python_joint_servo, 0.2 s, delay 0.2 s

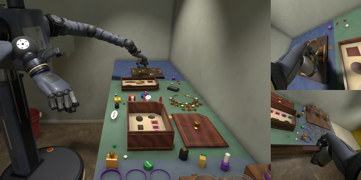R joints 32 77 -30 128 49 -78 60, 478 -364 982, 5 -2 -100, 96 -26 5, 16, tips 17 25 106, 17 68 108, 6 44 74, -10 40 66, -21 39 60. L joints 54 74 -68 83 44 -56 69, 553 584 859, 3 4 -100, -71 -70 -5, 2, tips 18 -34 106, 19 -57 108, 6 -45 63, -10 -42 56, -22 -42 51. Torso joints 685. Base. Camera 803 -834 1290, -19 90 -39, 98 22 2
right.servo_j([0.561, 1.351, -0.515, 2.229, 0.857, -1.364, 1.043])
right.gripper.move(0.016)
right.move_thumb(0.017, 0.025, 0.106)
right.move_index(0.017, 0.068, 0.108)
right.move_middle(0.006, 0.044, 0.074)
right.move_ring(-0.010, 0.040, 0.066)
right.move_little(-0.021, 0.039, 0.060)
left.servo_j([0.942, 1.290, -1.190, 1.449, 0.766, -0.979, 1.207])
left.gripper.move(0.002)
left.move_thumb(0.018, -0.034, 0.106)
left.move_index(0.019, -0.057, 0.108)
left.move_middle(0.006, -0.045, 0.063)
left.move_ring(-0.010, -0.042, 0.056)
left.move_little(-0.022, -0.042, 0.051)
torso.move(0.685)
base.move(0.000, 0.000, 0.000)

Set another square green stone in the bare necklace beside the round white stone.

right.servo_j([0.560, 1.351, -0.516, 2.228, 0.857, -1.363, 1.043])
right.move_index(0.017, 0.068, 0.107)
right.move_middle(0.006, 0.043, 0.074)
right.move_little(-0.021, 0.039, 0.059)
left.servo_j([0.911, 1.233, -1.162, 1.094, 0.845, -0.849, 1.086])
left.gripper.move(0.000)
left.move_thumb(0.018, -0.036, 0.105)
left.move_index(0.019, -0.053, 0.105)
left.move_ring(-0.011, -0.042, 0.057)
left.move_little(-0.022, -0.042, 0.050)
